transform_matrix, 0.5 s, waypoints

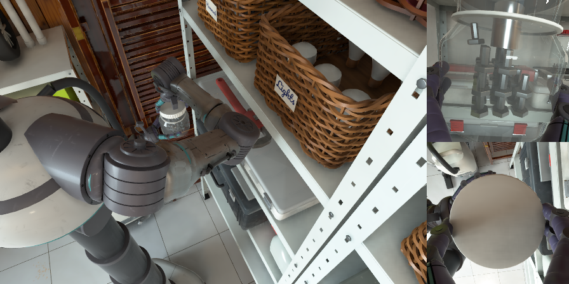R 370 -32 199, 26 22 -94, 64 -76 0, 70, tips 0 -42 97, 8 39 97, -8 39 97. L 368 -23 127, 68 -68 26, -70 -71 0, 82, tips 0 48 96, 8 -45 97, -8 -45 97. Camera -135 -371 801, 56 24 -79, 36 -93 -3
right matrix: 0.720 0.644 0.259 0.370 0.605 -0.765 0.220 -0.032 0.340 -0.002 -0.940 0.199; gripper: 0.070; thumb: 0.000 -0.042 0.097; index: 0.008 0.039 0.097; middle: -0.008 0.039 0.097
left matrix: -0.187 -0.705 0.685 0.368 0.180 -0.710 -0.681 -0.023 0.966 -0.004 0.259 0.127; gripper: 0.082; thumb: 0.000 0.048 0.096; index: 0.008 -0.045 0.097; middle: -0.008 -0.045 0.097

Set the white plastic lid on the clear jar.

right matrix: 0.674 0.644 0.362 0.370 0.562 -0.765 0.314 -0.032 0.479 -0.008 -0.878 0.192; gripper: 0.055; thumb: 0.000 -0.023 0.097; index: 0.008 0.027 0.098; middle: -0.008 0.021 0.097
left matrix: -0.187 -0.704 0.685 0.368 0.181 -0.710 -0.681 -0.023 0.966 -0.004 0.260 0.127; gripper: 0.067; thumb: 0.000 0.012 0.098; index: 0.008 -0.008 0.096; middle: -0.008 -0.014 0.098
